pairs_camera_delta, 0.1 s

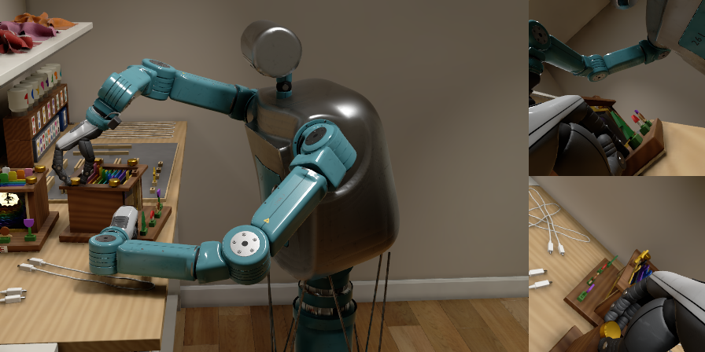R -429 6 1616, 0 96 29, -100 2 -6, 17, tips 15 31 124, 24 62 125, 6 64 125. L -299 133 1628, 0 38 93, 0 93 -38, 0, tips 21 -44 81, 17 -51 125, 6 -44 75. Base. Camera 638, 1 -96 -30

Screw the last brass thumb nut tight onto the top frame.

R: position x=+1 y=-1 z=-1 rotation rx=-0.1 ry=+26.3 rz=+8.1 grip=-13 thumb thumb_x=-1 thumb_y=+0 thumb_z=+0 index index_x=+1 index_y=+0 index_z=+0 middle middle_x=+0 middle_y=+1 middle_z=+0 | L: position x=+0 y=+2 z=+0 rotation rx=-0.3 ry=-0.1 rz=-0.1 thumb thumb_x=+0 thumb_y=+0 thumb_z=+0 index index_x=+0 index_y=+0 index_z=-1 middle middle_x=+0 middle_y=+0 middle_z=+0 | base forward=+0 left=+0 turn_left=+0.0
